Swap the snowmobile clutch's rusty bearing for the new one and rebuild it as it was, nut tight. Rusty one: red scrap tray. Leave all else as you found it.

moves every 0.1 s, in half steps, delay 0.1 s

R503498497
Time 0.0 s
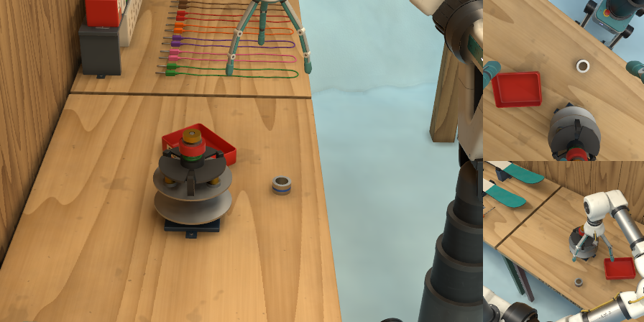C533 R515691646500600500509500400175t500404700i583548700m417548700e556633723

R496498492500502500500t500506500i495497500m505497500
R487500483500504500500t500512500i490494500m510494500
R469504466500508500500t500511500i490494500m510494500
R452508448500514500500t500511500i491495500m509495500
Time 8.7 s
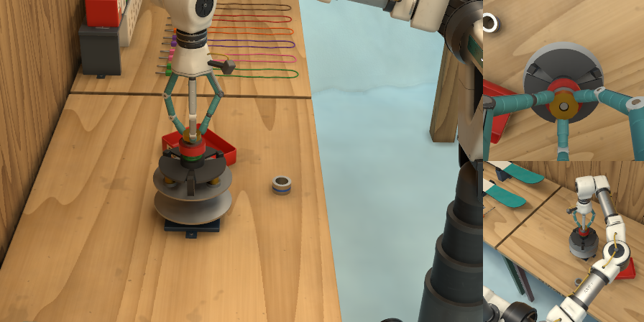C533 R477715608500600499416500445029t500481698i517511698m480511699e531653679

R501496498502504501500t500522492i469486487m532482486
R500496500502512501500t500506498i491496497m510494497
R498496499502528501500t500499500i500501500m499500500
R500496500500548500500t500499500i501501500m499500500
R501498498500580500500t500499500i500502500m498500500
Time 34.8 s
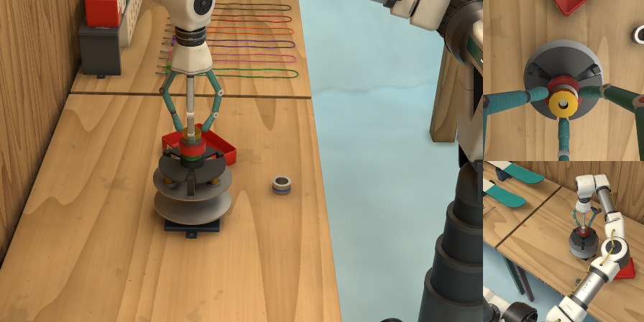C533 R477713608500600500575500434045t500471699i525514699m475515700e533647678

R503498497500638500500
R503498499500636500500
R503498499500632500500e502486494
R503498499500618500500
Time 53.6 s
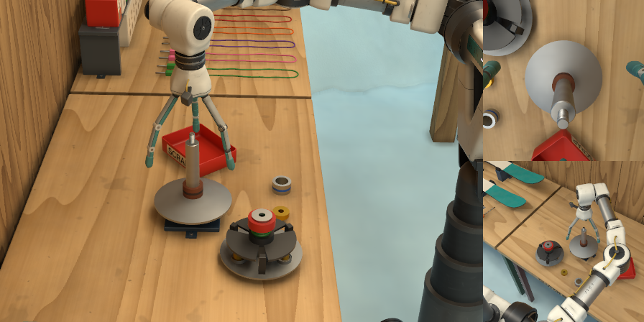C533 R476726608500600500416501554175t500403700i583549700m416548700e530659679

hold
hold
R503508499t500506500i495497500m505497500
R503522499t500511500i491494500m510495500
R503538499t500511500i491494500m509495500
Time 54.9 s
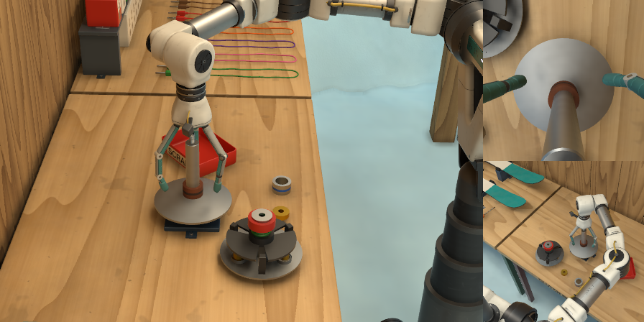C533 R477745608500600500416500554104t500444699i552530700m448530700e530667680

R503524497t500512500i490494500m510494500
R503514499t500512500i490494500m510494500
Rt500512500i490494500m510494500
Rt500512500i489494500m511494500
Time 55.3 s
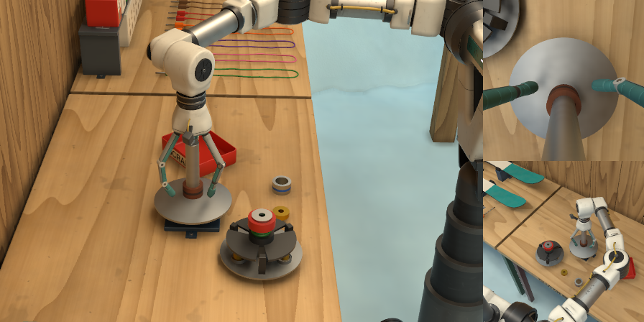C533 R477748608500600500416500554073t500460700i539522700m462522700e530669680

Rt500512500i489494500m511494500
Rt500512500i489494500m511494500
Rt500512500i489494500m511494500
Rt500501500i489494500m511494500
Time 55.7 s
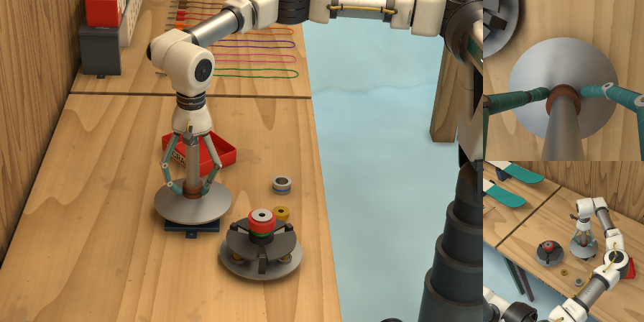C533 R477748608500600500416500553042t500474700i524514700m476514700e530669680

Rt500505498i496498498m504497498
Rt500520493i479488491m521487491
Rt500535487i462478482m538479482
Rt500541483i455473476m546474476
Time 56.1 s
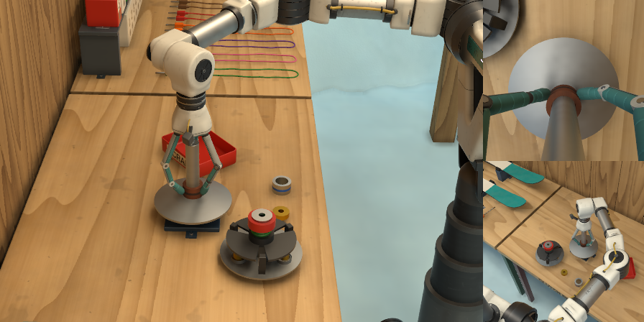C533 R477749608500600500416500554037t500476699i522513699m477512699e530669680

Rt500539484m546474476
R501494498i456472477
R501490498
R501486498
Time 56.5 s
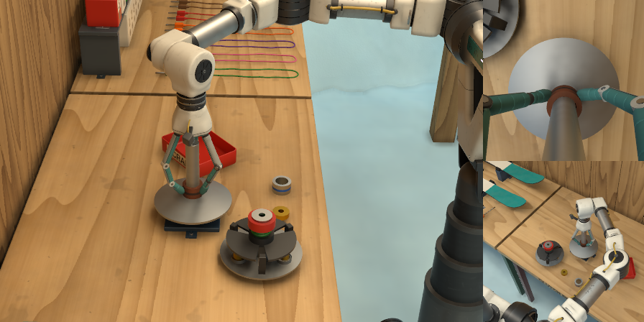C533 R477749608500600500416500554036t500477698i521514699m478513699e530669679

R503482499
R503478499
R503474499
R503472499
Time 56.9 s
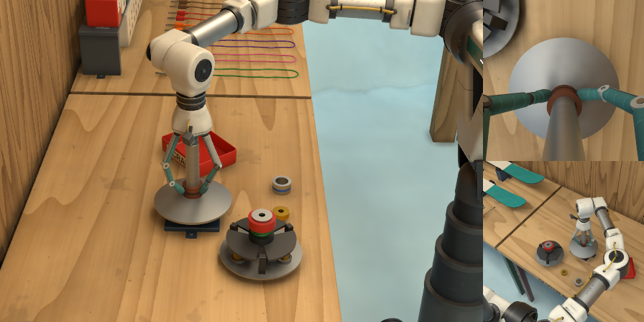C533 R477748608501600500416500554036t500477698i522513699m478513699e530669680

R503468499
R501466498
R501466498
R501466498
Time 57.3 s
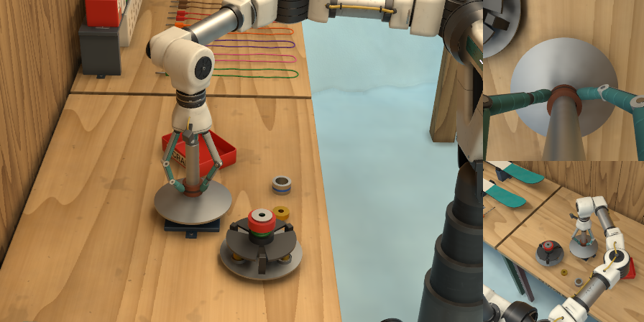C533 R477746608501600500416501554036t500477698i522512699m479513699e530668680

R501454498
R501454498
R501456498i454474476
R501464498
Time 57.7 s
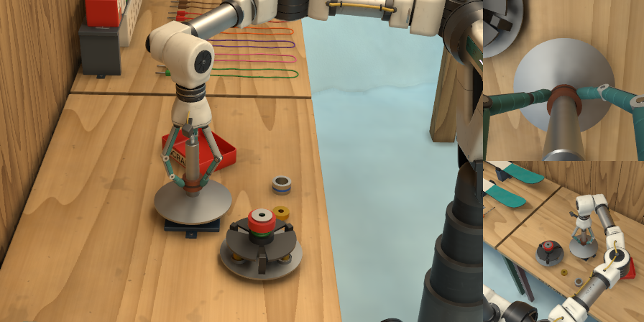C533 R477743608501600500415501553036t500477698i523512699m479513699e530666680

R501466498
R501466498
R501466498
R501468498
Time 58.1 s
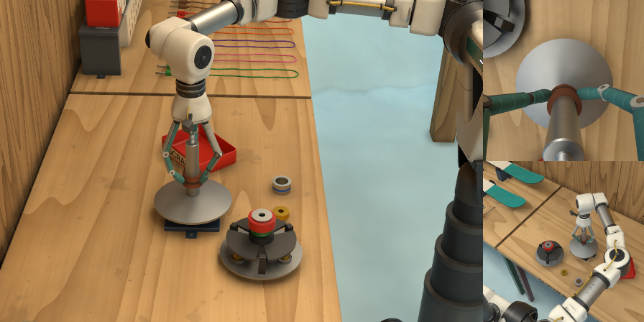C533 R477740608501600500416501553036t500477698i522513699m479513699e530665680

hold
hold
hold
R501482498
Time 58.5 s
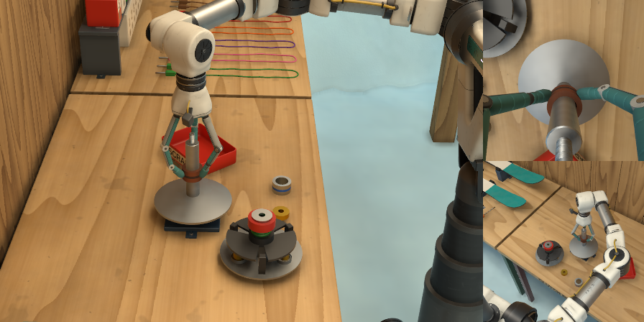C533 R477738608500600500416500553036t500477698i522513699m479514699e530664680

R501464498
R501434498
R503408499
R501380498
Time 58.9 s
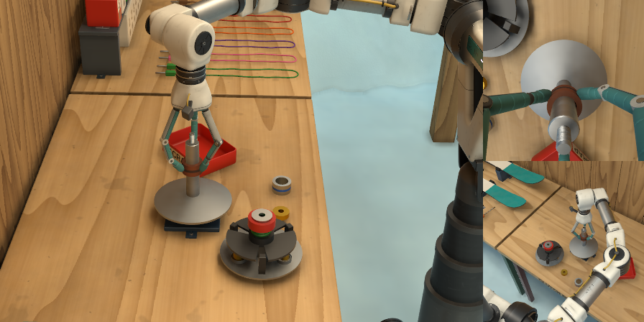C533 R477730608500600500415500553036t500477698i522513699m479513699e530660679

R503364499
R501358503
R503362509
R504380531
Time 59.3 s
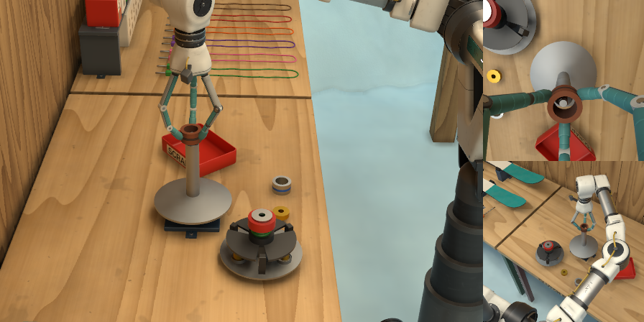C533 R476708609500600500416500554036t500477698i522513699m479514699e532649678

R508418559i454472476m545472476
R507446591
R509468617
R509486632
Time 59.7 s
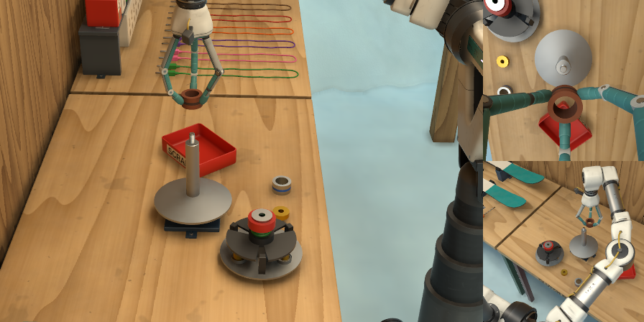C533 R477697622500600500416500554036t500477698i523513699m479514699e535645688

R512504635e531510609
R511524632e534516606
R509540625
R508560614
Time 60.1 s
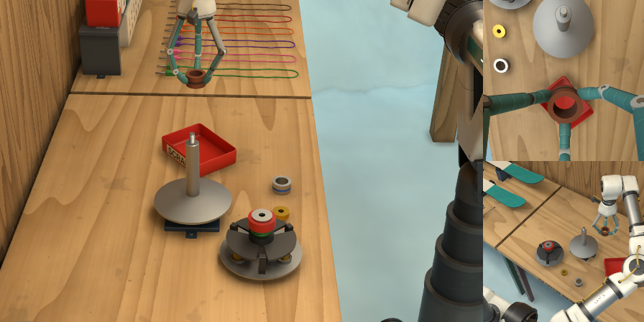C533 R478700645500600499416500554036t500477698i523513699m479514699e541647706

R508578602
R509596587
R507608574
R506618557
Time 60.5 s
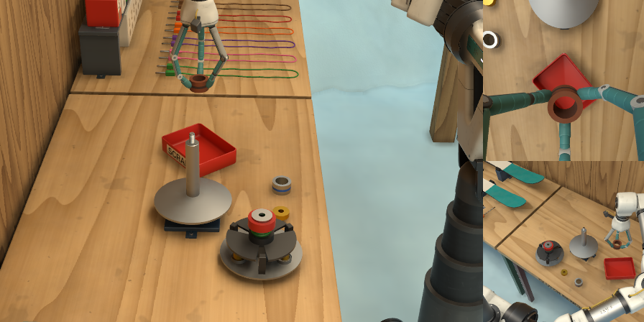C533 R479716661500600500416500554036t500477698i523513699m479514699e546655720

R504624544
R504630531
R505632523e508556520
R504630514e506550513
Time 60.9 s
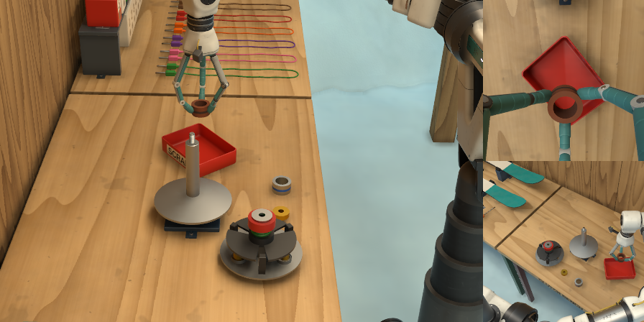C533 R479738668501600500416501554036t500477698i523513699m479514699e548665725

R504622508
R504604501
R503584499
R503558497
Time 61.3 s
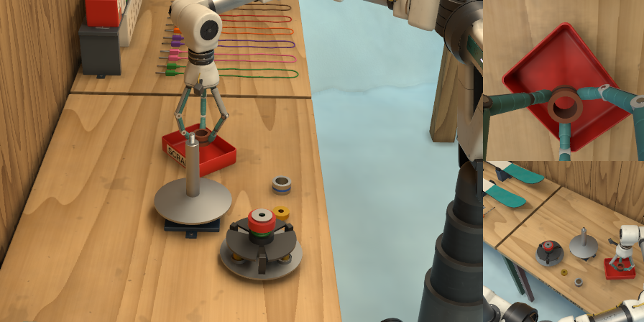C533 R479758669501600500416501554036t500477698i523513699m479514699e548672725

R503538497
R503518497
R503506499
hold
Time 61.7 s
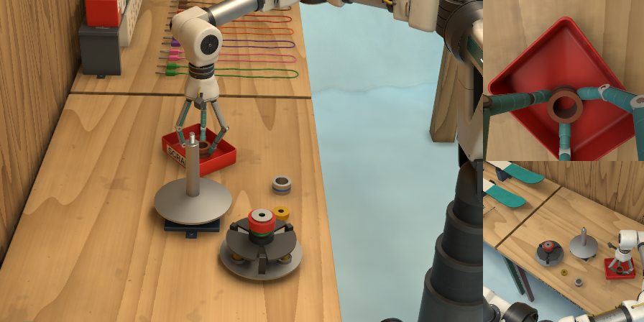C533 R479763669500600500416500554036t500477698i523513699m479514699e548675725

hold
Rt500519494i475485491m524485491
R503498499t500501500i500500501m500500501
Rt500499500i501500500m499500500
